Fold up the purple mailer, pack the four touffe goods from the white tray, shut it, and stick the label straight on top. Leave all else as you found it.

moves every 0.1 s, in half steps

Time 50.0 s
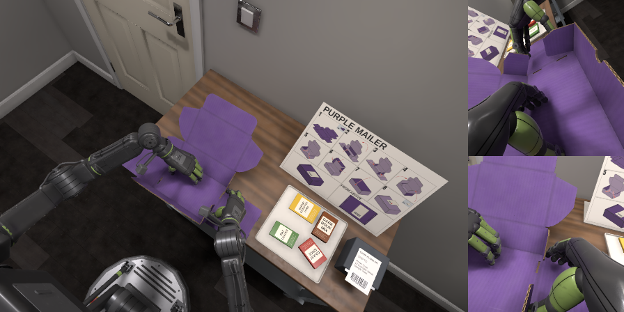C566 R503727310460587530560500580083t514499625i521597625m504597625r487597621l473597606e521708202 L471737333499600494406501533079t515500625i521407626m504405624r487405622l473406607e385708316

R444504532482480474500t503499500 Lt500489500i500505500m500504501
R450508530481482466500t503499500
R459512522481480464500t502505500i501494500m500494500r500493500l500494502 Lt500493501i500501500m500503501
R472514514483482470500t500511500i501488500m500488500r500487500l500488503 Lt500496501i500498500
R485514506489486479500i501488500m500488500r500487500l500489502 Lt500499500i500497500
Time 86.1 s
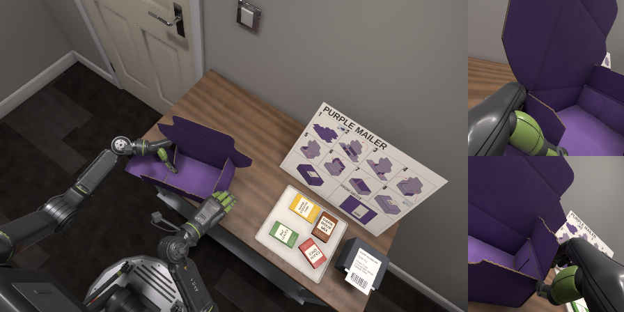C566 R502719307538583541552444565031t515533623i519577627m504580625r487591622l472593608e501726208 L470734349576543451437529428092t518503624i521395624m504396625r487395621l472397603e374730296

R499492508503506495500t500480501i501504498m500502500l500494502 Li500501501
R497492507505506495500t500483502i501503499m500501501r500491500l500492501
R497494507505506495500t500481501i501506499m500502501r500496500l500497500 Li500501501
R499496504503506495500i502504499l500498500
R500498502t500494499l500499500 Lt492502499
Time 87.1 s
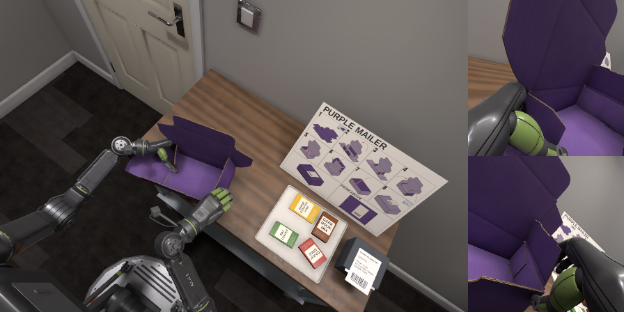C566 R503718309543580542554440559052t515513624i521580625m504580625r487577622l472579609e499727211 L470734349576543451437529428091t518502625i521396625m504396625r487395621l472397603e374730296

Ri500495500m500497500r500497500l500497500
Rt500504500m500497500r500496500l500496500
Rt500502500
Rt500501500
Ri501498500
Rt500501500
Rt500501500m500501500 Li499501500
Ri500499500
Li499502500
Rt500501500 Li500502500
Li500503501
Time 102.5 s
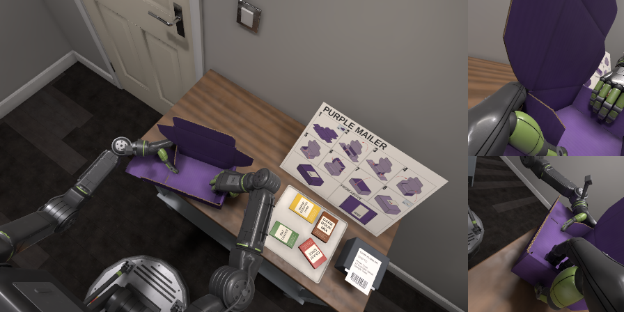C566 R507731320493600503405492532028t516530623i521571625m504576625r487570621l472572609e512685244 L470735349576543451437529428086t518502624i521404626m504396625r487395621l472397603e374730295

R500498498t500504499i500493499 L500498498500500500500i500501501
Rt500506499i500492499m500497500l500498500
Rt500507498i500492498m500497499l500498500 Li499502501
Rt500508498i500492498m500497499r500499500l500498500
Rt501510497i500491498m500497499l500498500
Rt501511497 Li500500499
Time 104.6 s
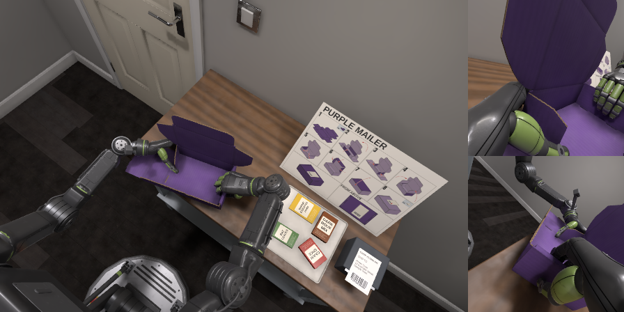C566 R509730319477597507408476530011t516539622i521564625m504564624r488564621l472564609e510684246 L470735349576544452437529428090t521501625i521396625m504396625r487395621l472397603e374730296

R498496498 Lt486503498
Rt503525488i499480493m500495499r500498500l500497500 Li500499500
Rt503525488m500495499r500498500
Rt503526487i498481493m500495499l500497499
Rt503527486i498481492r500498500l501496499
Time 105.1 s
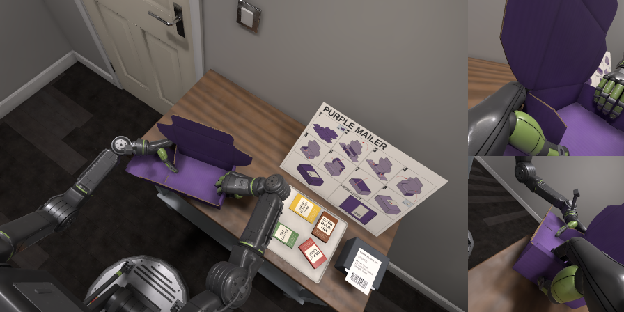C566 R509730319477597507408476530004t516542622i521560625m504561623r488562620l472562609e510684246 L470735350576544452437529428090t521502624i521397625m504396625r487395621l472397603e374730296

Ri499480492m501495498r500498500
Rt504527486
hold
Rr500498499 Lt487502499
Li500498499
hold
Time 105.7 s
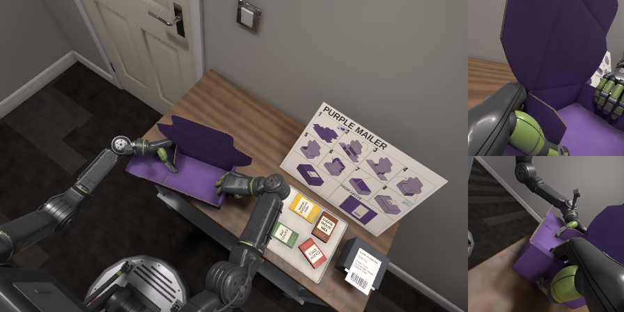C566 R509730319477597507408476530004t517541622i524560625m505560623r488560620l473561609e509684247 L470735350575544451437529428090t521502625i521397625m504396625r487395621l472397603e374730296

hold
Lt487503499
Ri495480491m500496499 Li501495499
Lt487503498
Li501495498
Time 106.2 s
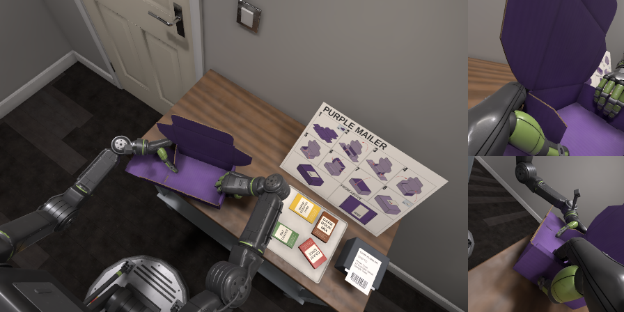C566 R508730319477597507408476530004t515541622i517560625m505560624r487561620l472561609e509684247 L470735350575544452437529428091t520501625i522395624m504396625r487395621l472397603e374730296

Li500499500
Lt488503499i499501501
hold
hold
Li500501500
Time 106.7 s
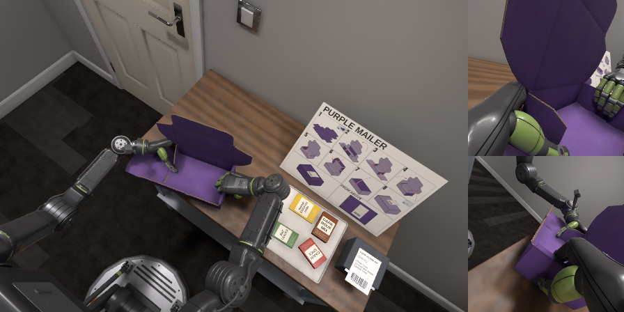C566 R508730319477597507407476529004t515541622i516559625m504560624r487560620l471561609e509684247 L470735350575544451437529428090t521502625i521397625m504396625r487395621l472397603e374729296

hold
hold
Li501496499
Lt488504498
Li501494498
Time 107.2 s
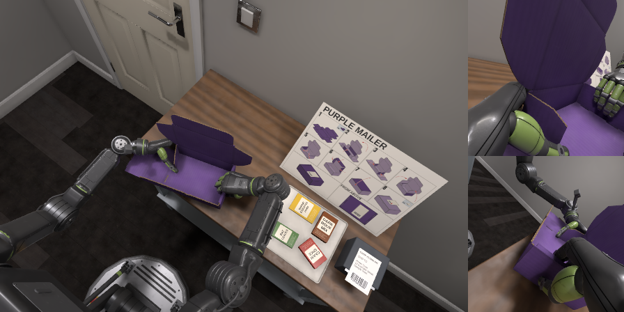C566 R508730319477597507407476529004t515541622i516559625m504560624r487560620l471561609e509684247 L470735350575544451437529428090t521501625i521396625m504396625r487395621l472397603e374729296

hold
R500496498 Lt488503499i500498499
R499496496502504500500
R499494494
hold
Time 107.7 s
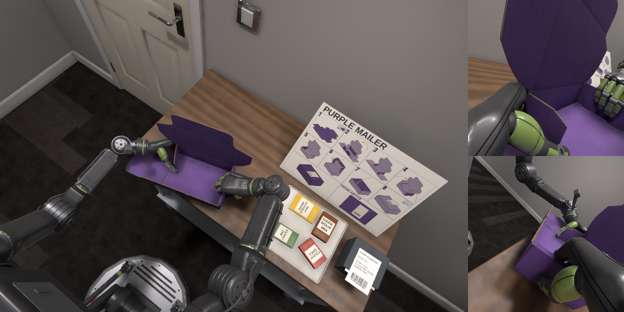C566 R508730318477597508408476530004t515542622i516560625m504561624r487561620l471561609e511685245 L470735350575544452437529428090t521502625i521397625m504396625r487395621l472397603e374730296

hold
hold
Rt504527486i504479491m500496498 Li500496498
hold
Lt487504498i500495498
R499498496500502500500t500527486i494483492l499498500
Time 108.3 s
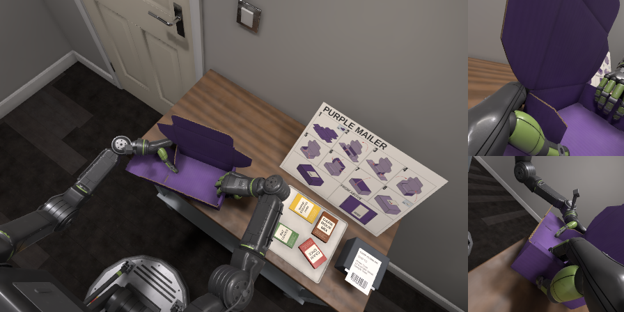C566 R508730319477597508408476531004t519541622i527559625m504560623r487560620l473561609e511685244 L470735350575544451437529428090t521502625i521397625m504396625r487395621l472397603e374730296

R501498494 Li500495498
Lt487503499
Rt500526487i498479491r501497499l501495499
hold
hold
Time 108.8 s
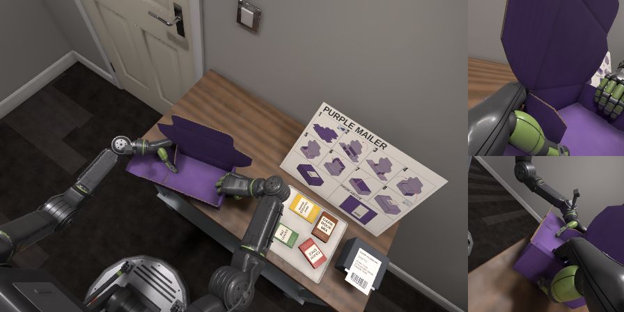C566 R509730318478597508408476531004t516542622i520560625m504561624r488561620l470561610e511686244 L470735350575544452437529428090t521501625i521396625m504396625r487395621l472397603e374730296

Lt487504498
Rm500495498l504495499
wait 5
Li501496498
hold
hold
Li500495498
hold
Li500495497
Lt488504498
Rt501525487r500497499l504496498
hold
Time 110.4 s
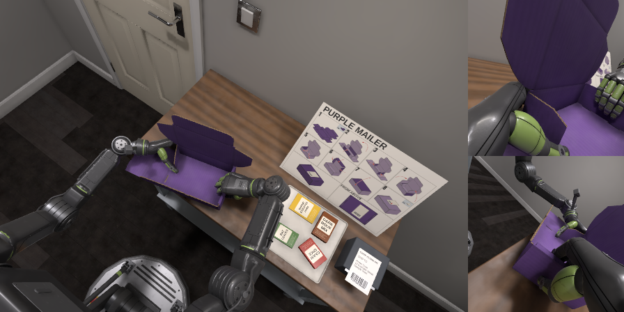C566 R509730318478597508408476531004t516542622i520560625m504561624r488561620l472561609e511686244 L470735350575544452437529428092t521502624i521394624m504396625r487395621l472397603e374730296

Lt490504499
Rt500525487l503498499 L496504501
L494498501
L482492505502494502500t489500500i500499498m500503500r500503500l500502501
L463486509500486502500i500498498
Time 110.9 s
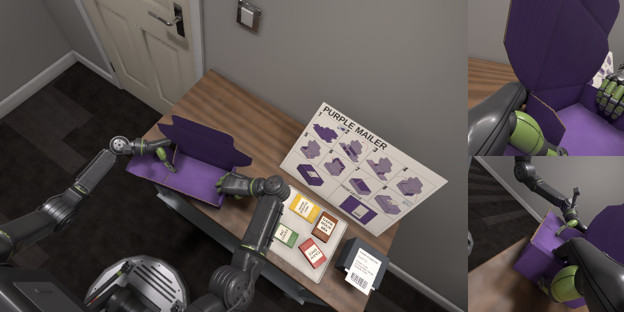C566 R509730318477597508408476531004t515542622i520560625m504561624r488561620l472562609e511686244 L469734350576545453438529427093t518503624i521393624m504396625r487396621l472397603e373730295

L438482517499476504500t496496501i500501500m501500500r500505500l500503502
L412480523497466508500i500505503m500501500r500503500
Ri500478491l501499500 L406474518499462518500t503504500i500508503m500502500l500503502
L410466507498464531500m500503500l500501501e431500486
L434458489507468537500t501492499i500514500m500511500r500513500l500506503e458498492
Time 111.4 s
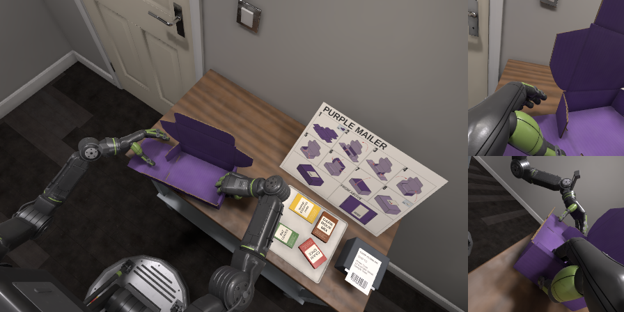C566 R509730318478597508408476531004t516542622i520561625m504561624r488560620l473561609e512686244 L445728355578559479461519410089t515504625i521401626m504400625r487401621l472401605e354733290

L468456474524472539500t501490500m500512500l500510504
L496456462536476539500i500510500m500512500r500513500l500511503
L509456454540480539500t500491500i500512500m500512500r500513500l500511502
Rl500498500 L513454452544480538500t500490500i500513500m500512500r500512500l500513500
L513456452546482538500i500511500m500512500r500512500l500512500
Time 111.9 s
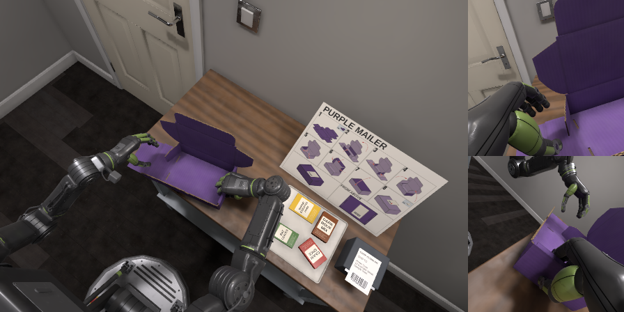C566 R509730318477597508408476531004t516542622i520560625m504561624r488560620l473561609e512686244 L443717346551583520471539413051t515487625i521421625m504420626r487423621l472420609e357735287

L515456451544482538500t500491500i500512500m500512500r500510500l500511500
L515460453544482538500t500491500i500505500m500505500r500504500l500505500
Ri500478490l500497499 L523470448543484530500t500490500i500506500m500506500r500504500l500504500
L538484440537490519500t500497499i500504499m500503499e536504487
L553496432531498506500t501486496i500511498m500508498e520500497
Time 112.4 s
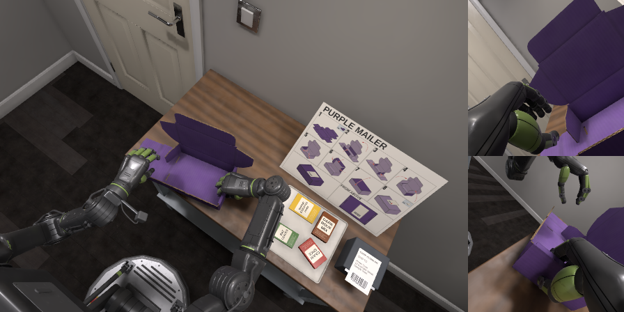C566 R509730318477597508408476531004t517542622i524560625m504560623r488560620l473560609e512686244 L450709332525578558469563429030t515476624i521432625m504431625r487431621l472429609e370736285

Ri497480491 L564510426525506494500t500494499i500503500m500501500e511498504
L570518423523508491500t501486497i500505499m500502500e514500500
L572520423523510489500t499505502i500495501m500498501e526504484
R498496498 L574518426521510491500e536508472
L578520436517506491500e548504469
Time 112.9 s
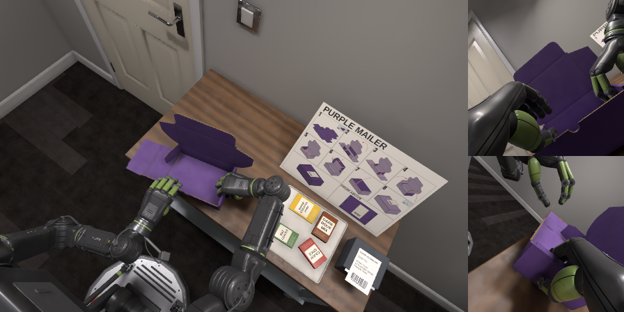C566 R509730318478597508408476531004t517542622i524560625m504560623r488560620l473561609e512686244 L470714312536561571470579446025t515472624i521433625m504432625r487431621l472429609e376737282

L581520448511504494500e560498471
L585522459e569490478
L582520470e575478499
L577518477502500498500e572468520
L560514485e558468522
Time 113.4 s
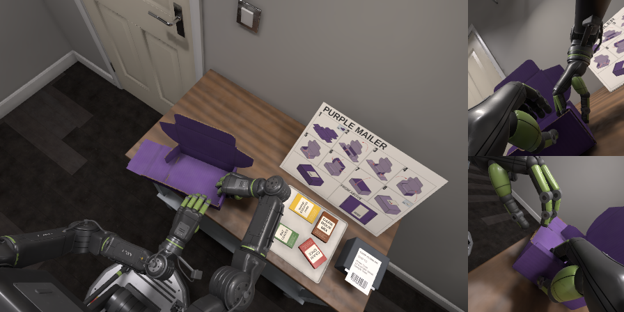C566 R509730318477597508408476531004t517542622i524560625m504560623r488560620l473561609e511686244 L492719303538557573472582450027t515474625i521432625m504432625r487431621l472429609e395732279

L538508494e537476515
L516502500e518486510
L502500500
hold
hold
Ri496479491m501496499
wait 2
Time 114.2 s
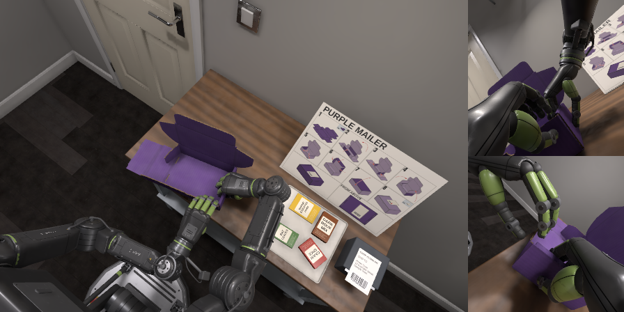C566 R509730318477597508408476531004t517542622i524560625m505560624r488560620l473561609e511686244 L497721302538557573472582450027t515474625i521432625m504432625r487431621l472429609e400729281

R494496499 L494498501
R492494499
hold
hold
hold
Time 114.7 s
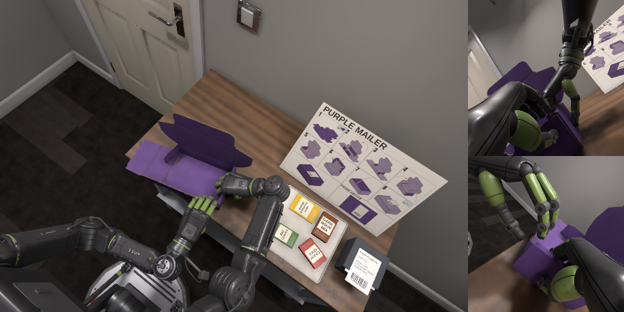C566 R508729318477597508408476531004t517542622i525560625m505560624r488560620l473561609e512686244 L497721303538557573472582450027t515474625i521432625m504432625r487431621l472429609e400729281

Rt499525488i495478490 L501498504500502500500e500496512
L503500508502504500500e499492522
L503502510502504498500e500488524
L502502512502502498500e501488522
L502502512e503488520
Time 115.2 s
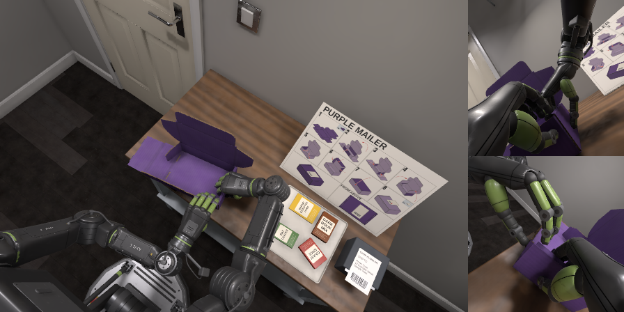C566 R508729318477597508408476531004t516542622i521560625m505560624r488560620l472560609e512686244 L498722305540556573471583452027t515474625i521432625m504432625r487431621l472429609e400727286

L501502510e505488518
L501498508e505488518
L499500506e504490516
L499504504e502490514
L498508502t501500500e502490512
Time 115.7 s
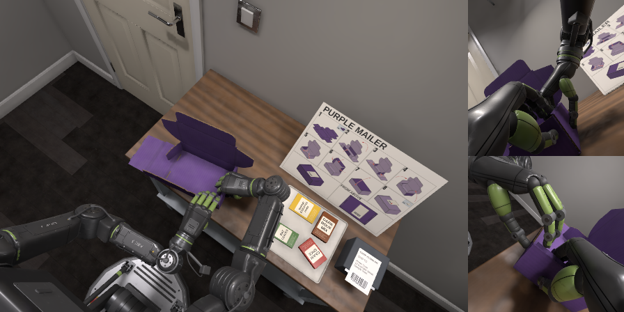C566 R509730319478597508408476532004t516542623i520560625m505560624r488560620l472560609e512686244 L499722306540556572471583452027t515474625i521432625m504432625r487431621l472429609e401724290

L496512503e502492512
R495498497 L496514501e501494510
L496516501i500501500e501494510
R495496497 L496514503t500501500i500502500e501492510
L498512502i500504500e503492510
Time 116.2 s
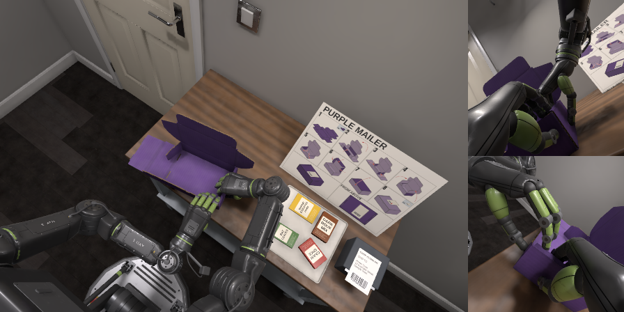C566 R509731318478597508408476532004t515541623i520560625m505560624r488559620l472559609e512687243 L499725306541555573472583452029t515474624i521428626m504432625r487431621l472429609e402722292

R496492499 L498512502e503492508
Rt501526487l501499500 Li500506499
Li500508499
Li500509498
Li500510498
Li500511498
Li500512498
Rt501522489i499479490m500497498r500499500 Li500513498
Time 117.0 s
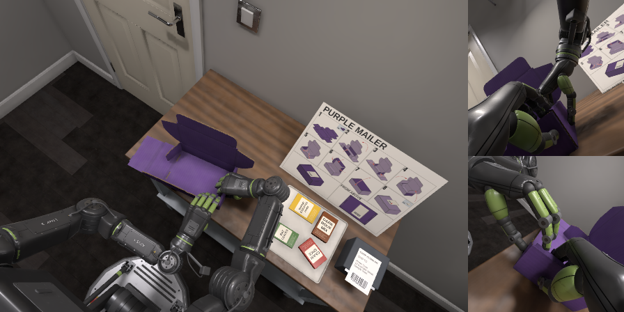C566 R509731318478597508408476532004t515541623i520560625m505560624r488559620l472560609e511686244 L499725306541555573472584453030t515475624i521427626m504432625r487431621l472429609e403721293

R496492499t500517492i500482492m500499499l501499500 Lt499500500i500514497
Rt500513494i501484493m499500499r500500501l501500500
R496494501t501511496i503485494m500501500 Li499515496
R496496499t500509497i500487495l499500500 Li499516496
Rt500509497i500488495l499500500
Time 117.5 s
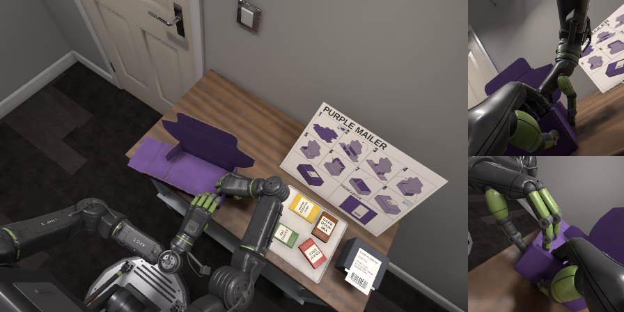C566 R508731319478597508408476532006t515540623i520559625m505561624r488560621l472560609e511686244 L499725306541555573472584453030t515476624i521428626m504432625r487431621l472429609e403721293

R497496496t500509497i500489496r500499500 Li500517496
Rl500499500
Rt500508497i500490496 Lt499499500i500518496
hold
Li499519495
